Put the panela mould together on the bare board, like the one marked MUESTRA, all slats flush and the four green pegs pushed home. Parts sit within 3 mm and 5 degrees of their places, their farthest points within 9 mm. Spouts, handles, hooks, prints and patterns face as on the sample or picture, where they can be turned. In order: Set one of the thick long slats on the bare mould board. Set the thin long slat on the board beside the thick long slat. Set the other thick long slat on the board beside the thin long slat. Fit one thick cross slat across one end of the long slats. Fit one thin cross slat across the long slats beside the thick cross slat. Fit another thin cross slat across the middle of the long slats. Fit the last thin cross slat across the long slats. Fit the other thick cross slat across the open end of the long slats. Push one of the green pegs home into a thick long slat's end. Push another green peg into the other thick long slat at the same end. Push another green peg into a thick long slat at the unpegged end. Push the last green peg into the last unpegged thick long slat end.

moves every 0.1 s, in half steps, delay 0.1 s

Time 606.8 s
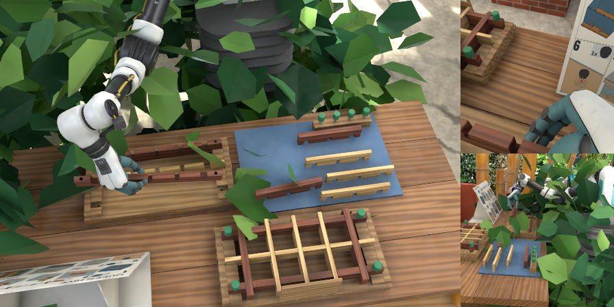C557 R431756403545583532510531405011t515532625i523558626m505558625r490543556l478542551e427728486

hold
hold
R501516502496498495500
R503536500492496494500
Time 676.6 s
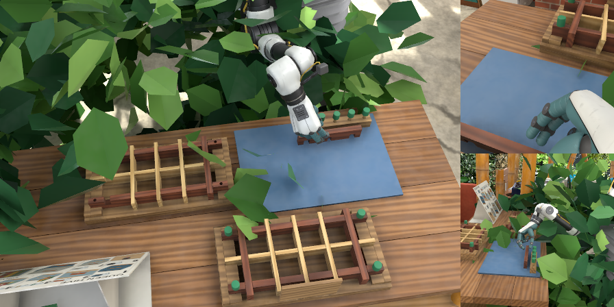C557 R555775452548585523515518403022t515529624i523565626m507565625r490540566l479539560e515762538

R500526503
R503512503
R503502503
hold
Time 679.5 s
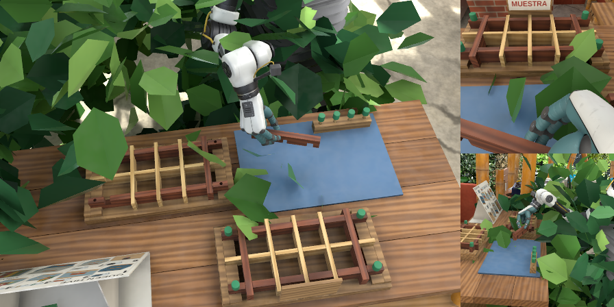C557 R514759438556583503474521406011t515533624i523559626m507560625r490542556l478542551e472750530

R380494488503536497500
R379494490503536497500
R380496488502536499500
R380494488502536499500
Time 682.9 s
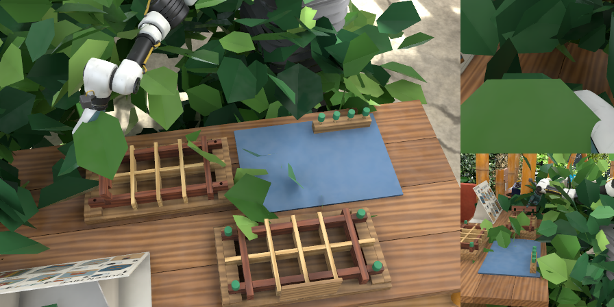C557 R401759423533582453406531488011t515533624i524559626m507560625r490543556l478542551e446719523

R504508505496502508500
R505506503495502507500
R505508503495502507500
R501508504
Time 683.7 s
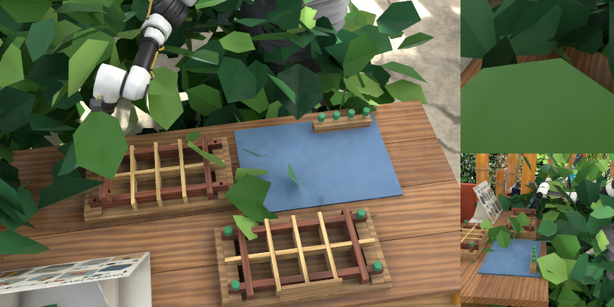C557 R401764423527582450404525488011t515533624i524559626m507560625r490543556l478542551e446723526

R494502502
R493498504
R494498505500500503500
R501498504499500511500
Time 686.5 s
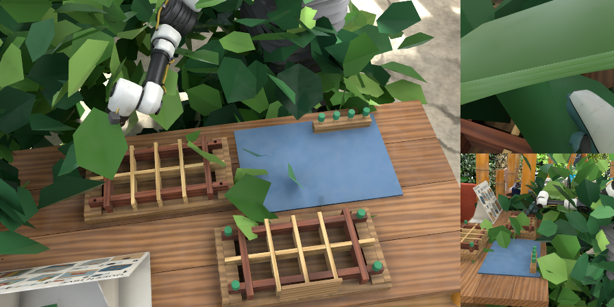C557 R401775422514584448401509488011t515533624i524559626m507560625r490543556l478542551e451731527

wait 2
Rt501512496i499493497m499493497
Rt500504499i500498499m500498499
Rt500499500i500501500m500501500
Rt500497500i500504500m500504500
Rt500495500i500507500m500506500
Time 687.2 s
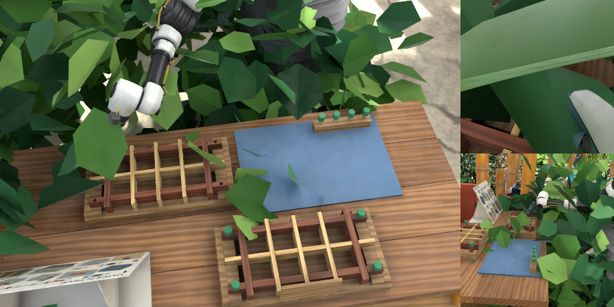C557 R401775422514584448401509488014t515532624i524560626m507561625r490543556l478542551e451731527

Rt500492500i499510500m500508500r500498504l500499501
Rt500495500i500506500m500505500r500499504l500498505
Rt500498500r500498509l500499504
R501490504r500499508l501499506
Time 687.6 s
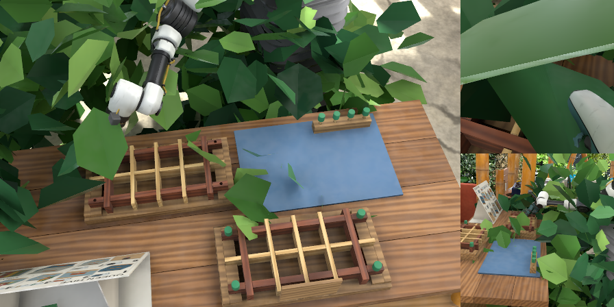C557 R401775422514584448401509488029t515525624i524569626m507568625r490541559l478540553e451731527

R501474504i500499500r500499508
R503454503r500500505l501499504
R501432502r500500501l500500502
R503426503r500500498
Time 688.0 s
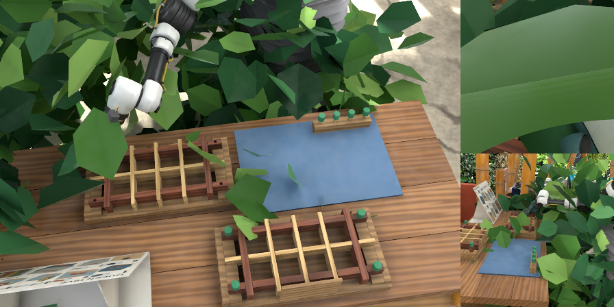C557 R401770422514584448401509488028t515525624i524568626m507568625r490540568l479539559e448728528

R503436503r500500498
R503452503
R503472503
hold
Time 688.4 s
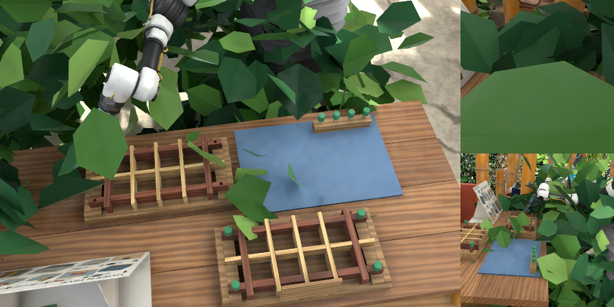C557 R401759422514584448401509488028t515525624i524568626m507568625r490540567l479539559e444724529

hold
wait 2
R500496503
hold
hold
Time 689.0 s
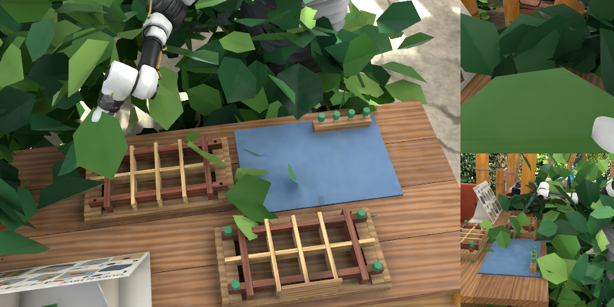C557 R401758422514584448401509488028t515525624i524568626m507568625r490540567l479539559e444724529

hold
Ri500501500
Rt500496501i499507501m499495497
Rt500484502i497520502m498483484
Rt500471500i495530500m499475465
Rt500468498i495529497m500481456
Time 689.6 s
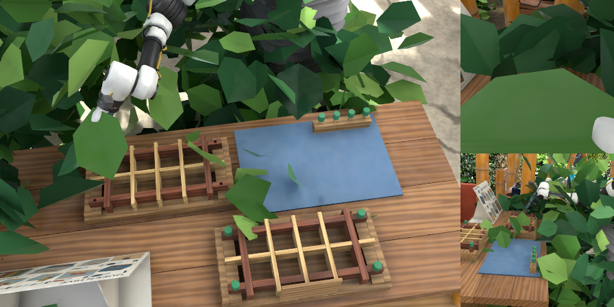C557 R401758422514584448401509488037t515517626i522581628m505557616r490540567l479539559e444724529

Rt500476497i494519496m501492470
Rm501500484
Rm500501494
hold
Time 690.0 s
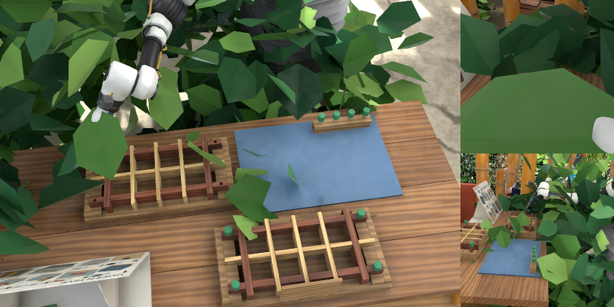C557 R401758422514584448401509488071t515488623i516606624m506543577r490540567l479539559e444724529

R505496503t500511502i499494502m500500498
R522496508498498501500t500517502i499489502
R543496514496498501500t500515501i500488501
R566498520494496500500t500510500i500489500
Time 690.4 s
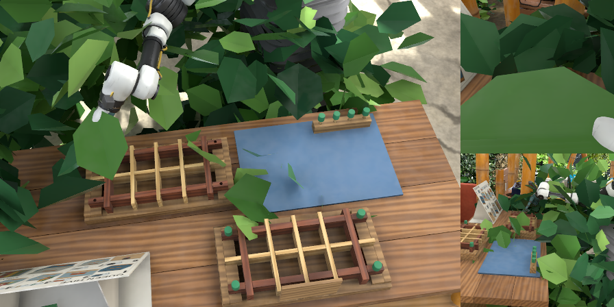C557 R404758423514584448401509487055t515500625i515597626m506544574r490540567l479539559e442724532

R586498524492494499500t500509499i500490499
R604500527490492498500t500513500i500489500
R616500533489492499500t500513500i500488500
R621502532489490499500t500511500i500487500
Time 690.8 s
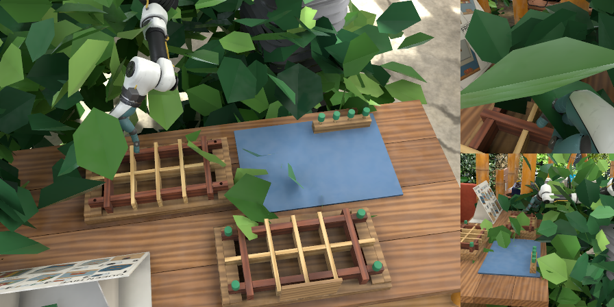C557 R421759427516581443402508483036t515513625i515584625m506544574r490540567l479539559e435719541

R622502533489490499500t500509500i500488500
R622502533489488496500t500499500i500498500r500500499
R619502539490488498500t501507499i501492499m500500498r500501498l500500499
R617502545489484499500t500500499i500498500m500501500r500500499l501500500
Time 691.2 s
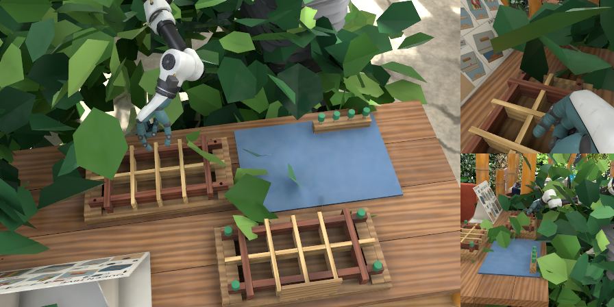C557 R445759433521576438403507476023t515521625i515573625m506543574r490540566l479539559e435723547

R615502552489482499500t501508498i501490498m500500499r500500499l500500499
R607500559489478499500t499498500i499501500m500500501r500500501l500500501
R602502566490476498500t500506499i500495499m500499500r500500499l500500499
R600502572490472498500t499496501i499503501m500500501r500500501l500500501
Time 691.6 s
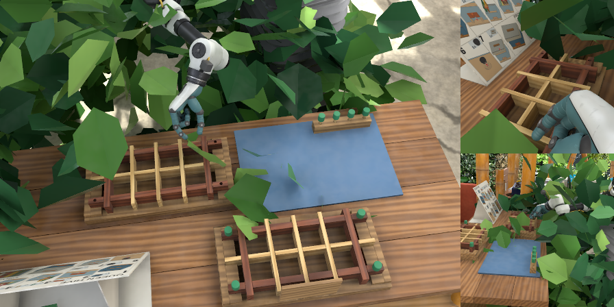C557 R467760444529571436407505463016t516525623i516567624m506544574r490540566l478539559e437731555

R596502576490472498500t500505499i500495499m500500499r500500499l501500500
R593502579489470499500t500498501i500502501m500500501r500500501l500500501
R587502576492470499500t501507499i501494499m500500499r500500499l500500499
R575502565492474499500t500498501i500502501m500500501r500500501l500500501
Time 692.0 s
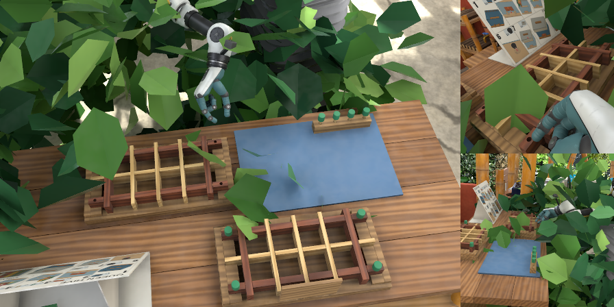C557 R486760459542566438416502446013t515527624i515567625m506543574r490540566l479539559e441739569

R564500554494478500500i499502501
R546502539494484500500i499504501
R533500527497490500500
R519500513
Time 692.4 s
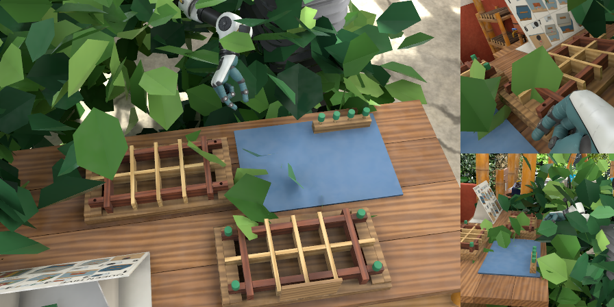C557 R497761469550564441424500435015t515525624i515568626m506543574r490540566l479539560e450747580

R510498502500498500500
hold
hold
hold
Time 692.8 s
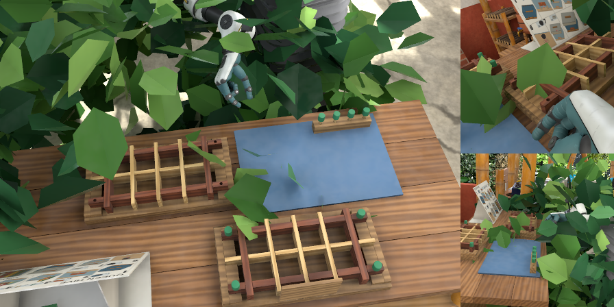C557 R498761470551564442425500434016t515525624i515568626m506543574r490540566l479539560e451748581

hold
hold
R506500498
R507500496
hold
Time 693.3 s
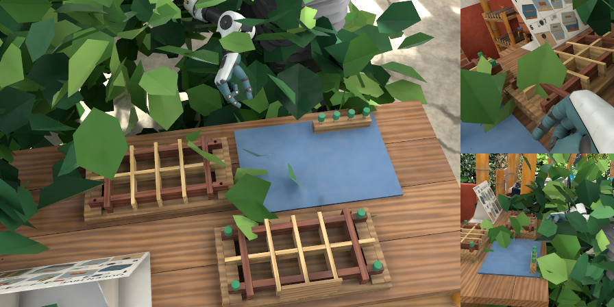C557 R498761470551564442425500434016t515525624i515568626m506543574r490540566l479539560e452749581

hold
hold
B501502500
B503511499
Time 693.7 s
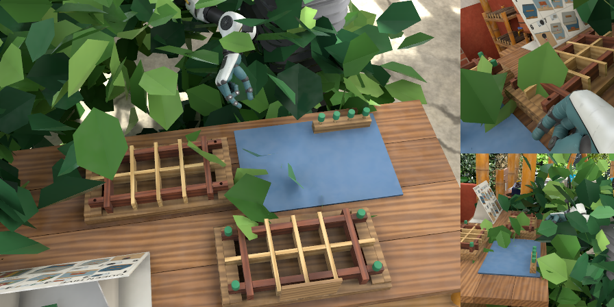C557 R499761470551564442425500434016t515525624i515568626m506543574r490540566l479539560e453750581

B505524499
B509538498
B512550497
B514557496
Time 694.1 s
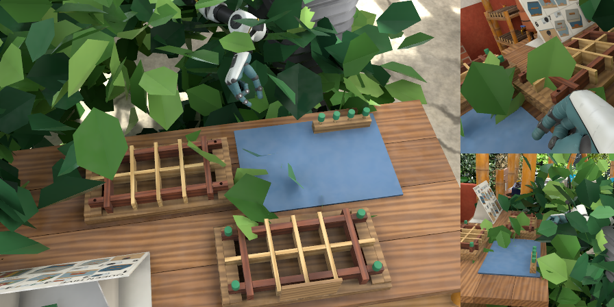C557 R512761472551563441424500435016t515525624i515568626m506543574r490540566l479539560e469751584

B514560496
B514560497
B513555497
B511546497
